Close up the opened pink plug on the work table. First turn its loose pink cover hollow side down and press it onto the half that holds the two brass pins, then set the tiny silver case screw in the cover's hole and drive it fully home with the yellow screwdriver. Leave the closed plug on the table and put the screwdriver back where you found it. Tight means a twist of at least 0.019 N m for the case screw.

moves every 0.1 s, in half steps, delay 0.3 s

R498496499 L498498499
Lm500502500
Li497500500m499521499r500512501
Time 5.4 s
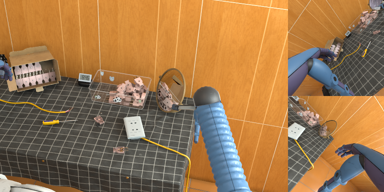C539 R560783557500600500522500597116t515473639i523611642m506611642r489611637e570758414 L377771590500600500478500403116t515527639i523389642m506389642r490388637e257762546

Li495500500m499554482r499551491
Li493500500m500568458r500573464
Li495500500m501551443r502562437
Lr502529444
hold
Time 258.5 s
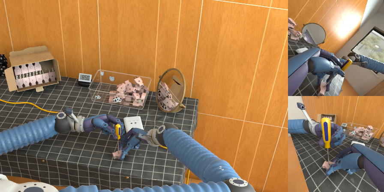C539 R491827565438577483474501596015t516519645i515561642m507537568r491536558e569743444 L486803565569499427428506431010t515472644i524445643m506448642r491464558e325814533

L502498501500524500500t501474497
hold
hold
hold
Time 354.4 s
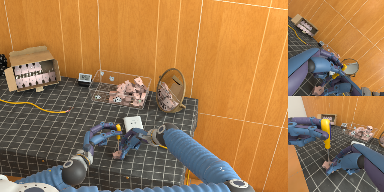C539 R491826565438577483474500596015t517520645i515562642m507537567r491532559e569743444 L486797563587501549548503413013t516473645i524445643m507445642r491471561e339839496

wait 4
L497500501500514500500
L496500505500530500500e449482547
L491502509500536500500
L492502507499538502500
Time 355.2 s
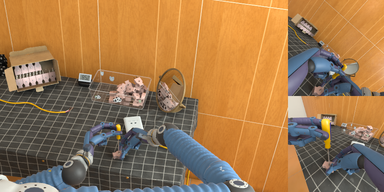C539 R491827565438577483474501596015t517520645i515562642m507537567r491532559e569743444 L486797563588501548548503412013t517473645i524445643m507445642r491471561e339839496

R498498499 L495500506499540502500e436460570
L496500509500540500500e440454571
L496502509500538500500e451460557
L497502507499538502500e461466546
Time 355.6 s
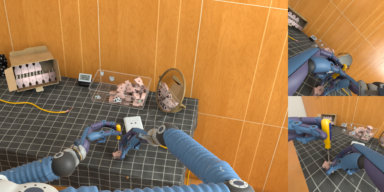C539 R491826565438577483474501596015t517520645i515562642m507537567r491532559e569743444 L486797563596501528527504404013t517473645i524445643m507445642r491471561e327835506

L497500505499536502500e465460552
L497500507499532502500
L497500505499530502500
L497500505500528500500e481456546
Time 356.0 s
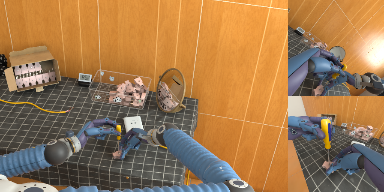C539 R491827565438577483474501596015t517520645i515561642m507537567r491532559e569743444 L486797563600501498498504400013t517473645i524445643m507445643r491471561e317827518

L497500505500528500500
L498500504500528500500
L499500506499528502500
L499500506499526502500
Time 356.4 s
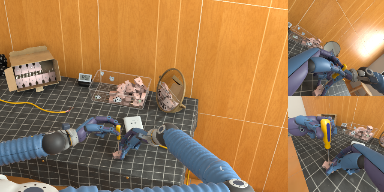C539 R491827565438577483474501596015t517520645i515561642m507537567r491532559e569743444 L486797564597501477477504403013t516473645i524445643m507445643r491471561e311818529

L499500506499526502500
L501500503500528500500
L499500506502528501500
L499500506501526503500
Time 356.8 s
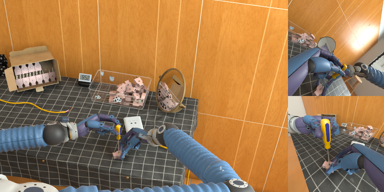C539 R491827565438577483474501596015t517520645i515561642m507537567r491532559e569743444 L486797564591501459459503409013t516473645i524445642m507445643r491471561e309806540

L501500507499526502500
L502500505499526502500
L501500503499528502500
L501500503501528503500
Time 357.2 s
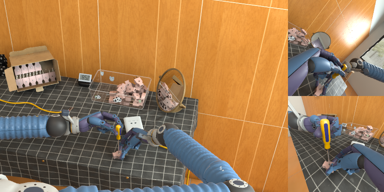C539 R491827565438577483474501596015t517520645i515561642m507537567r491532559e569743444 L486797564582501443443504418013t516473645i524445642m507445643r491471561e310793550

L503500504502528501500
L503500504500528500500
L505500504499532502500
L505500504501534503500
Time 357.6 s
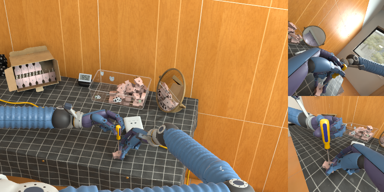C539 R491827565438577483474501596015t517520645i515561642m507537567r491532559e569743444 L486797565570501428428504430013t516473645i524445642m507445643r491471561e315781557

L505500504502536501500
L505500503500536500500
L504500502499524502500
hold
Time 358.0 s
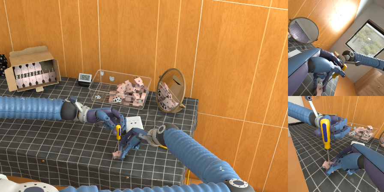C539 R491827565438577483474501596015t517520645i515561642m507537567r491532559e569743444 L487797565552501414414503448013t516473645i524445642m507445643r491471561e324772561

hold
R496496498 L496500498
hold
hold
